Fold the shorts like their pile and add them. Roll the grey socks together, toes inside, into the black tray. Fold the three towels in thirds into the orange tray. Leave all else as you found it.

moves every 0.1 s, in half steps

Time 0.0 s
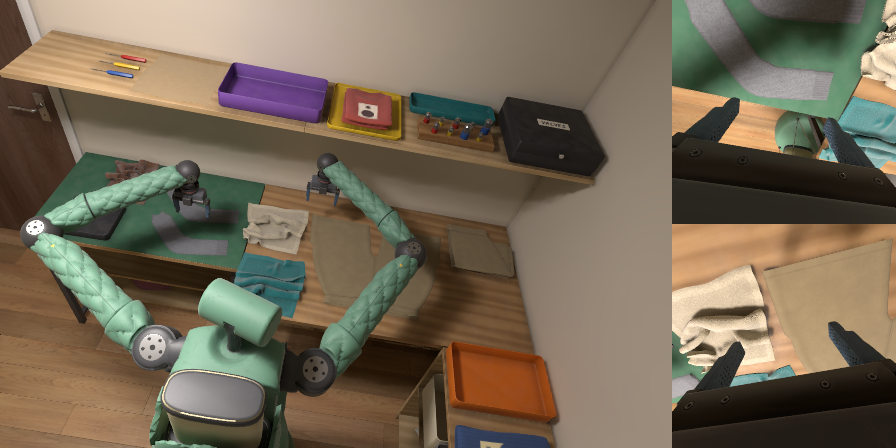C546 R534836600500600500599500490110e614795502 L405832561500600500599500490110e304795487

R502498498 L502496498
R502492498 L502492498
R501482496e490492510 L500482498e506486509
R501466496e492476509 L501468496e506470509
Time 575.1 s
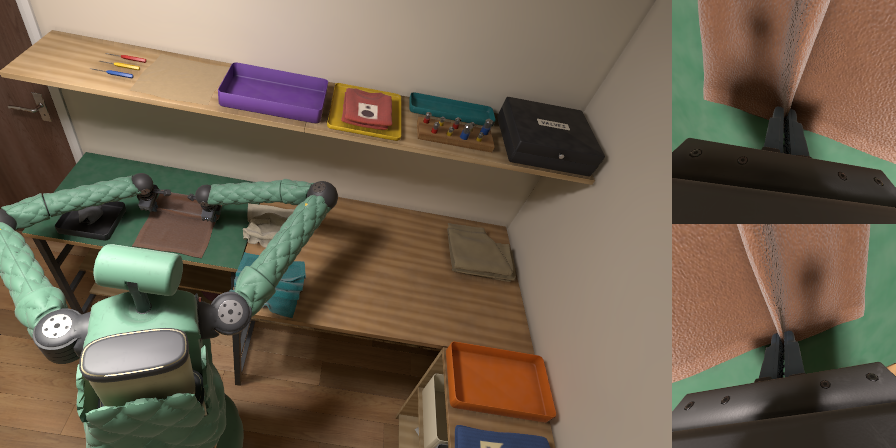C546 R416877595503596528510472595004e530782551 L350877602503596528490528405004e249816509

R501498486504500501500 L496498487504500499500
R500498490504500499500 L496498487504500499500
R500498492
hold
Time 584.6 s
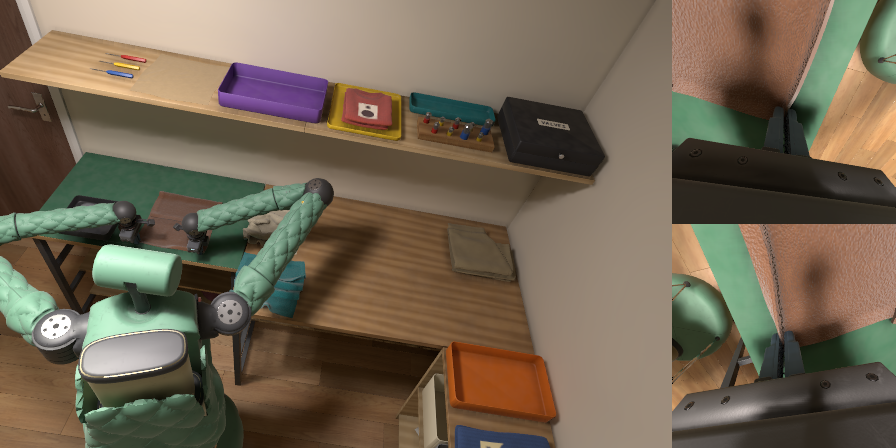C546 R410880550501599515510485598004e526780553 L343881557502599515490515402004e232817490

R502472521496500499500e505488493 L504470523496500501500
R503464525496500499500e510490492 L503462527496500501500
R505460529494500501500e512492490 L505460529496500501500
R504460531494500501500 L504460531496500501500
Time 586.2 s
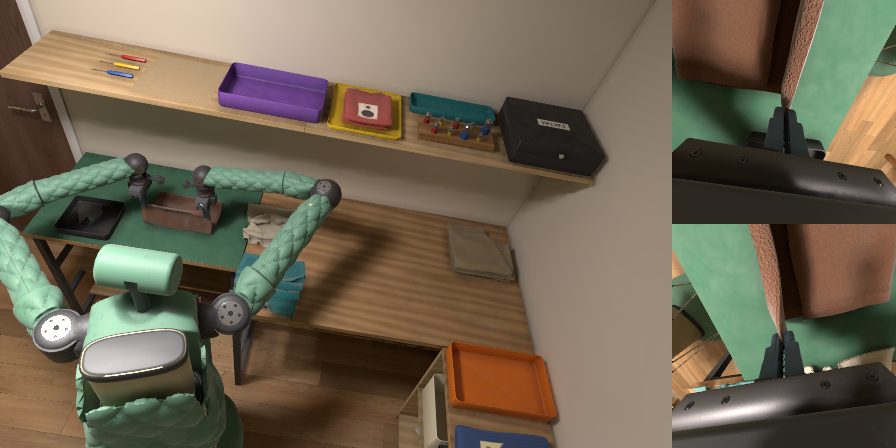C546 R413854580499600494510506599004e533775547 L347854587499600494490494401004e250804509

R503490547486500501500 L506492546487500502500
R505492550486500501500 L505492548487500502500
R503496547487500502500 L503494547486500501500
R504496543487500502500e474514521 L504496545487500502500
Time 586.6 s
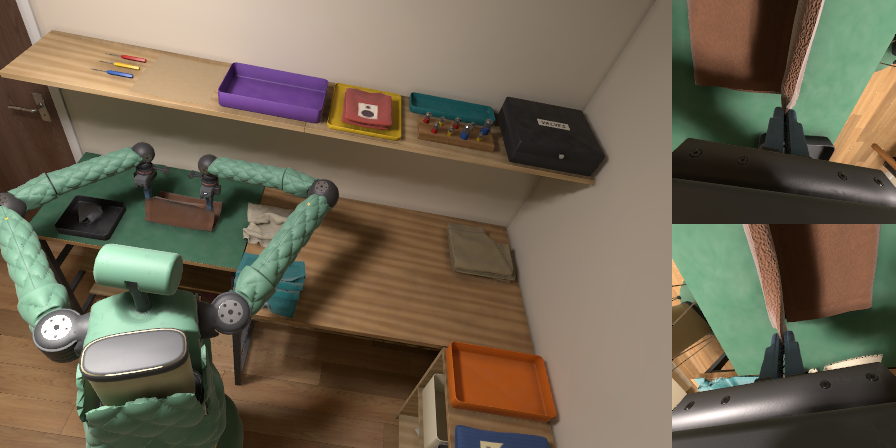C546 R414853591498599483510517598004e531778550 L348853598498599483490483402004e259803517

R502498541488500500500 L503500539489500502500
R503502539490500500500 L501504539489500502500
R503508537491500502500 L503508539490500500500
R503514537489500502500 L503514537490500500500e549512534
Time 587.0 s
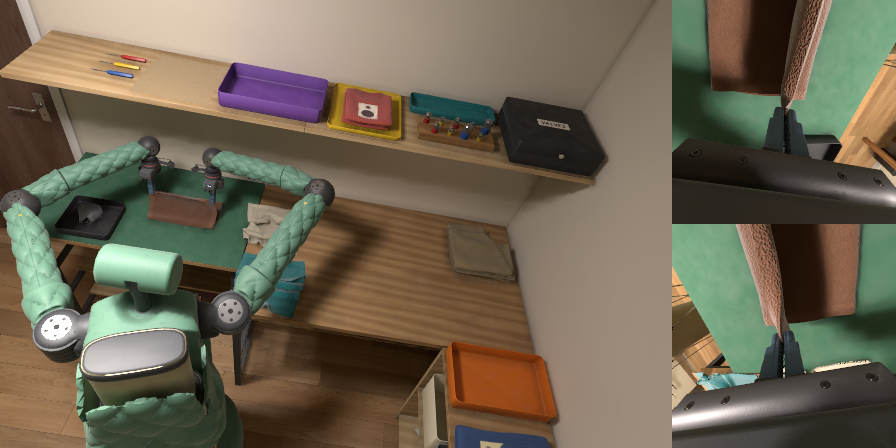C546 R415855600497597476510525596004e527780553 L349855607498597475490475404004e268805523

R503520537490500500500 L503518537491500502500
R503522537490500500500 L503522537491500502500
R504526535492500500500e467522524 L502526535492500500500
R502530533492500500500 L502532533490500500500
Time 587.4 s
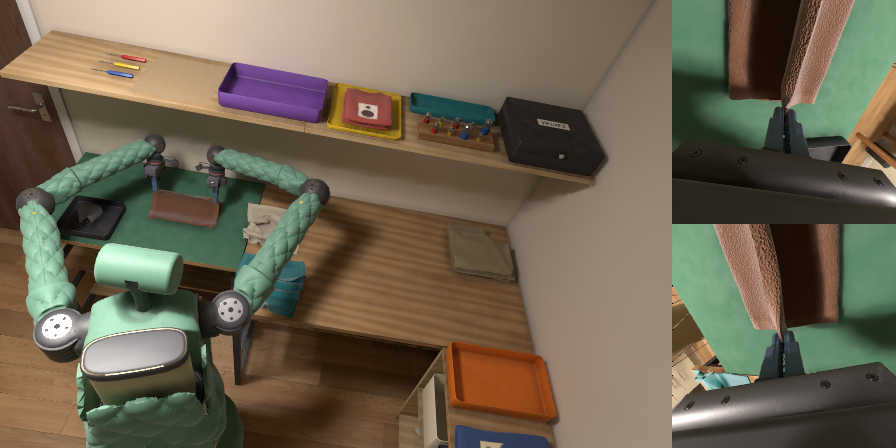C546 R416860608497595469510531595004e523784556 L350860615497595469490469405004e276807529

R500532531490500500500 L502534531489500502500e561510532
R502540531490500500500 L502538531489500502500e567500533
R503540529489500502500 L503538529491500502500e565516533
R503538525492500500500 L501540525492500500500e560536529
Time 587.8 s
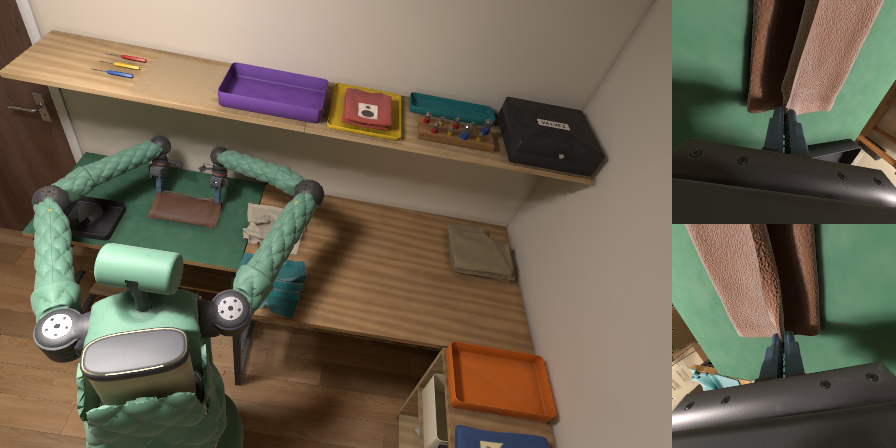C546 R417870616496592461509539591004e518790561 L351870623496592461491461409004e287808535

R502534521494500501500 L500534520494500501500e556534527
R500524512496500501500 L500524512496500501500
R499512506496500499500 L499514504
R500502500 L498504500
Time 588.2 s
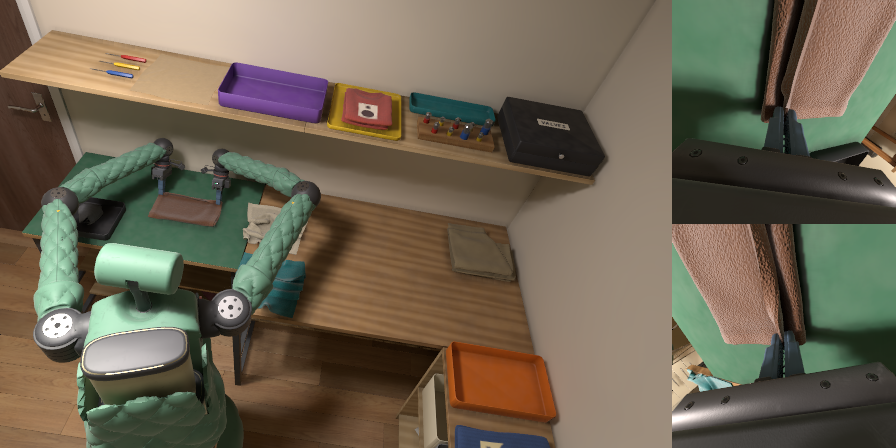C546 R417875619496590458509543590004e515794563 L351875626495591458491458410004e292812537

R498498498
L498498498498500500500
hold
L500498498
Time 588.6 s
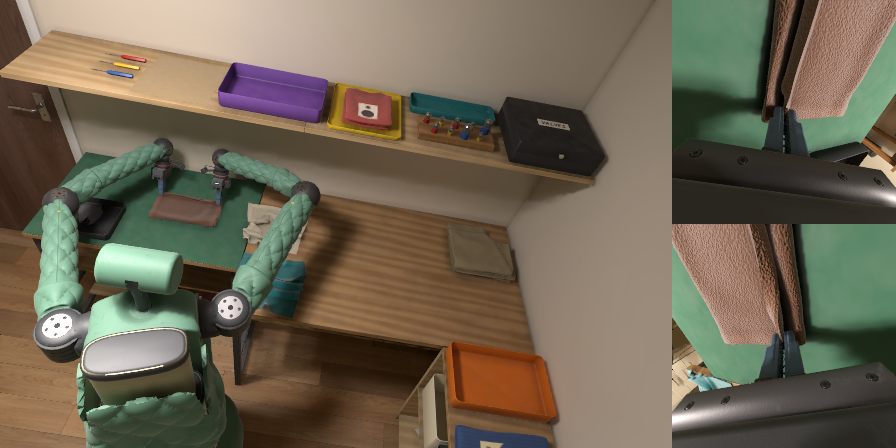C546 R417875619496591458509542590004e515794563 L351875626495591458491458410004e293812537

hold
hold
R498496498500500500540 L498496498500500500540
R498496498500500500540 L498496498500500500540
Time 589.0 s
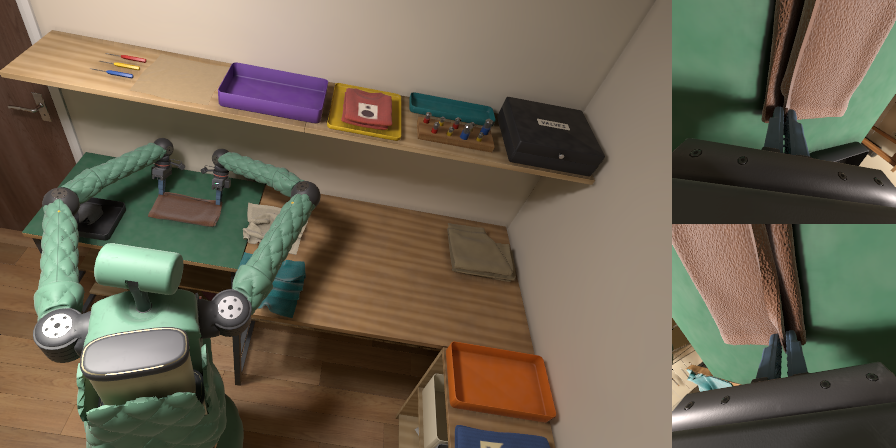C546 R417875619496591458509542590019e515794563 L351875626495591458491458410005e293812537

R500496498500500500539 L499498496500500500540
L499498496500500500533
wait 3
L498496498
L498496500
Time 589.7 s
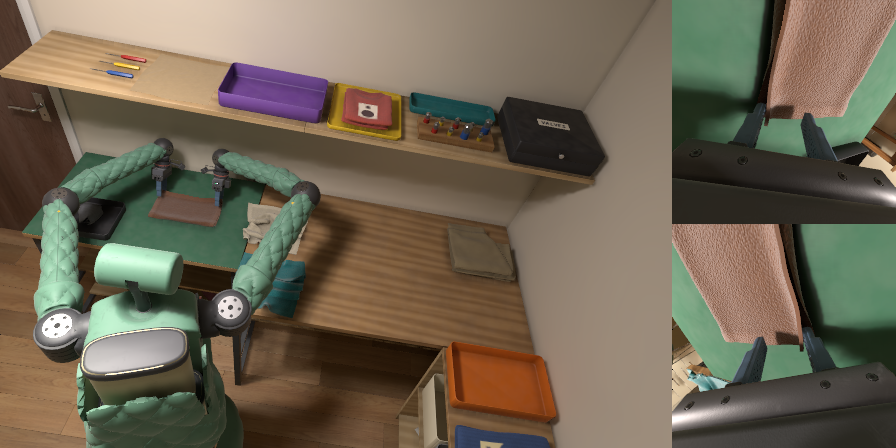C546 R417875619496591458509543590048e515794563 L351875626495591458491458410048e293812537

R498494500 L500494500
R500492502 L500492500
R500488502 L500488502
R500486502 L500488502
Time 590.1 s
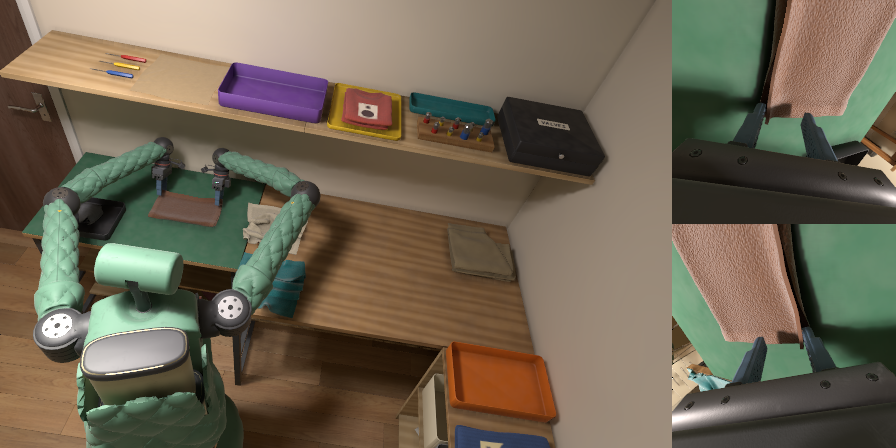C546 R417874620496591458509543590048e515794563 L351874627495591458491458410048e294812538

R499484504502500500500 L500486502502500498500
R499484504506500499500 L499484504506500499500
R499482506513500498500 L499482506513500498500
R500480508516500499500 L501480506516500499500
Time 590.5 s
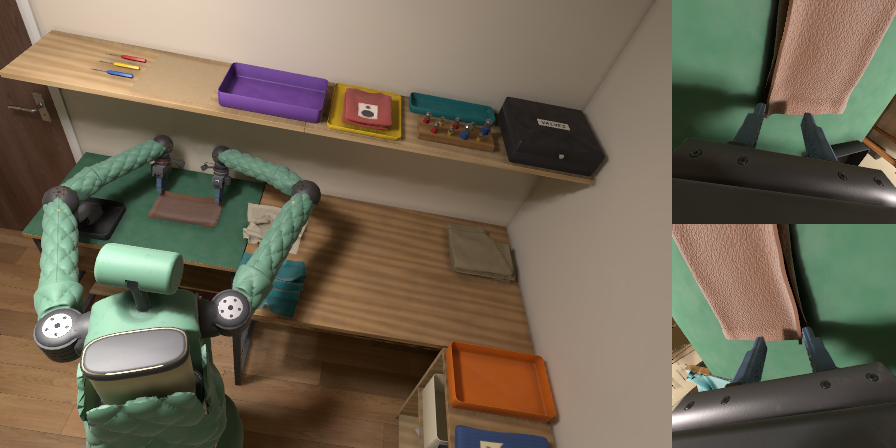C546 R418871622496592462509538592048e515792562 L351872628496592462491462408048e292810537

R500476508518500499500e496488499 L499476508518500499500
R500474508519500497500e494484499 L500474508519500497500
R499474508517500497500e489488502 L500474508517500497500
R499478506513500498500e489490502 L499478506513500498500
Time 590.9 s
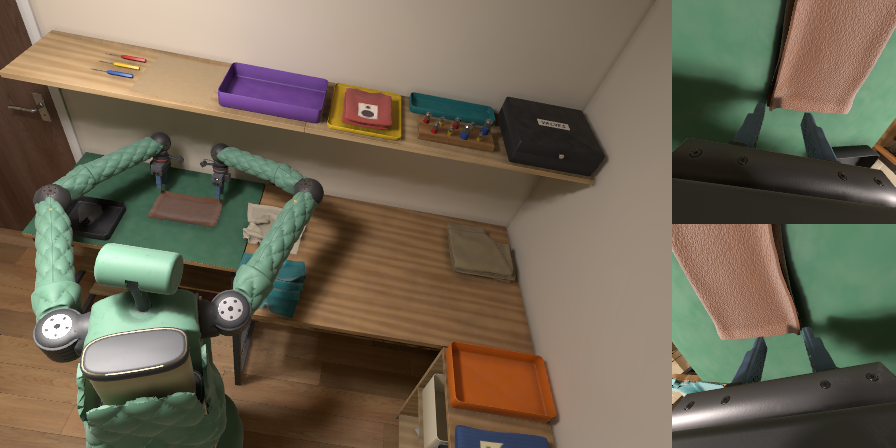C546 R418867624497597474510526596048e517787560 L351867631497597475490475404048e288806535

R499482504508500500500e489498504 L499484504508500500500
R500488502506500499500 L500488502506500499500
hold
hold
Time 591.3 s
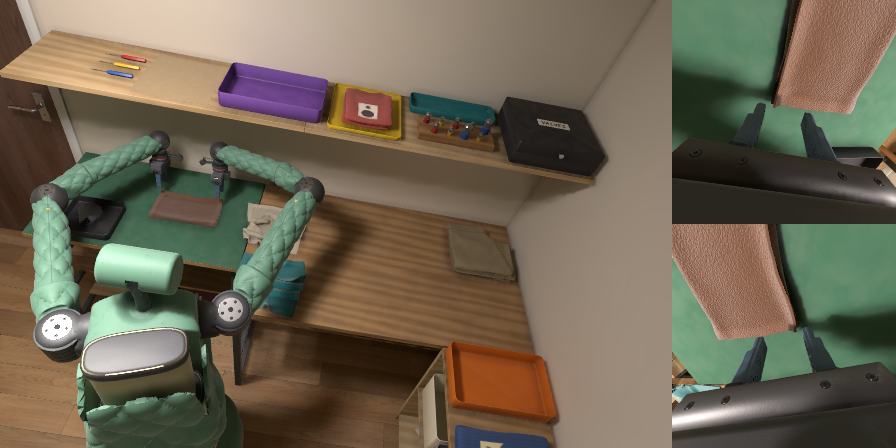C546 R418865625498598479510521597048e518786559 L351865632497598479490479403048e287805534

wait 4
L497496495
hold
L498496498
hold
hold
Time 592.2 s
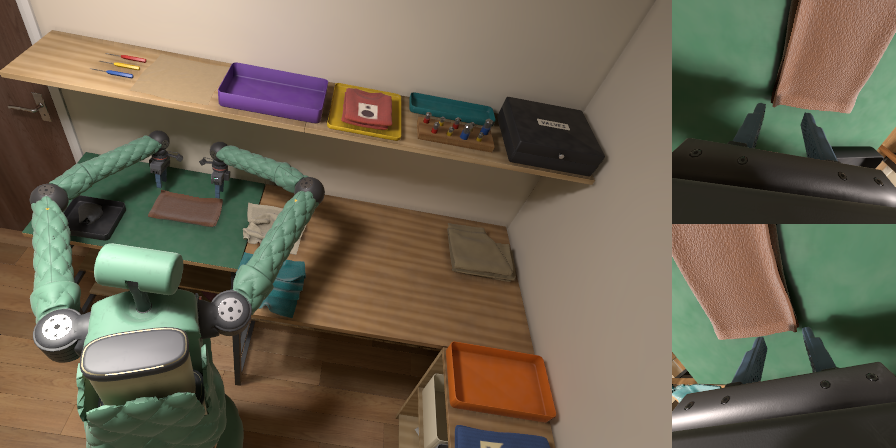C546 R418865625498598479510521597048e518786559 L351865631497598479490479403048e286805534

R496498497 L501498496
R493500497502500500500 L505500493502500498500
R484504497504500499500 L514504490504500499500e513506507
R474508497504500499500 L521510488506500499500e513512508
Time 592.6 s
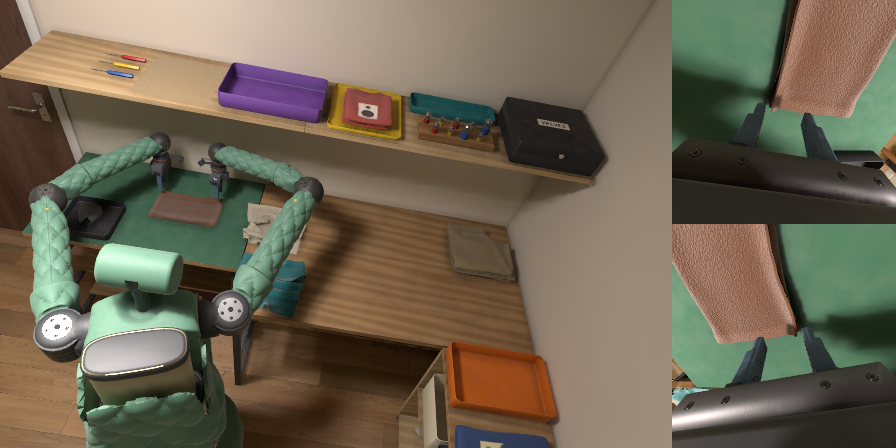C546 R416866625498598481510519598048e517786560 L353866630498598481490481402048e286805534

R468514496506500499500 L527514487506500499500e511518506
R468520496508500500500 L527522485506500499500e513520508
R476524498508500500500 L521524488506500499500
R486526499506500499500 L514526492506500499500
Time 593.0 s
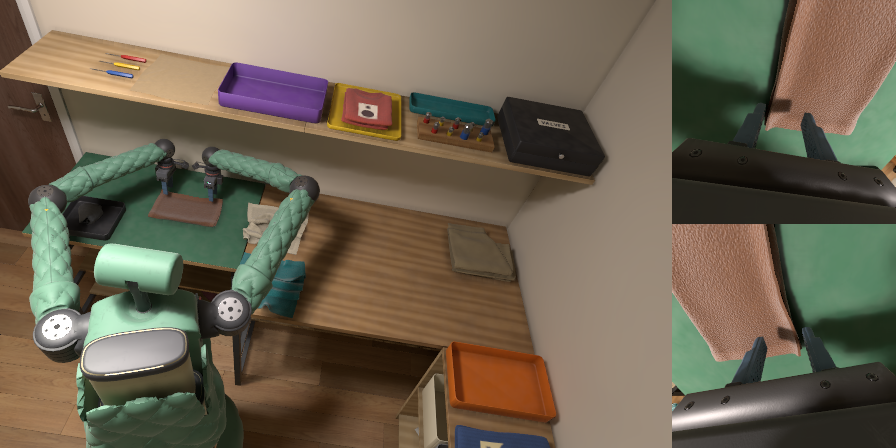C546 R410871625499599486510514598048e513786562 L359871628498599486490486402048e285806533

R492526499 L505526497506500499500
R496528497502500500500 L500528498
R498530498e483522513 L499530496
R500528498e481518513 L501528496
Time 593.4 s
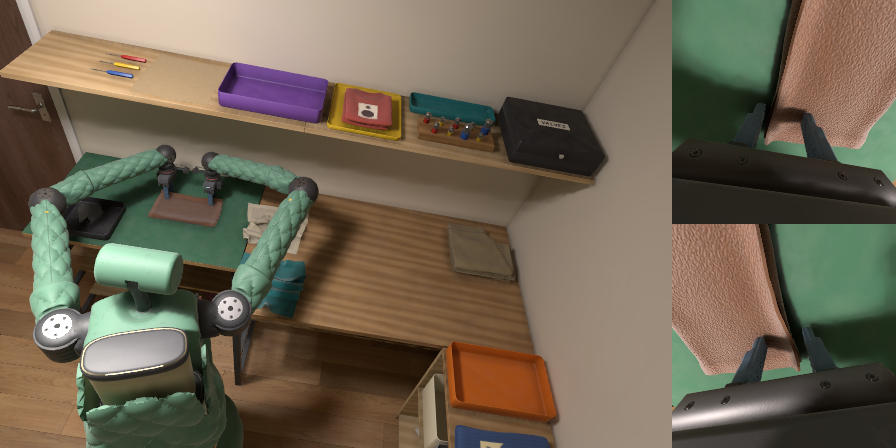C546 R409878625498599487510513599048e512789563 L359878628498599488490487401048e284810533

R500522498 L498522498
R500514498 L498514498
R498506498 L498506498
hold
